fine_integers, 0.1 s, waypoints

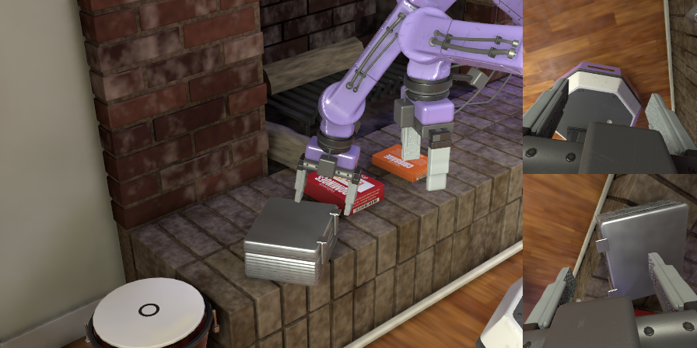R 518 -265 185, 15 -8 -99, 86 -48 17, 88. L 424 -17 370, 0 0 -100, 0 -100 0, 94. Camera 850 971 933, -15 -87 -47, -98 20 -5
51818,-26453,18532,25818,15186,1278,8816,42370,-1722,37026,-31412,6,-3,9400

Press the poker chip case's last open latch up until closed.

done
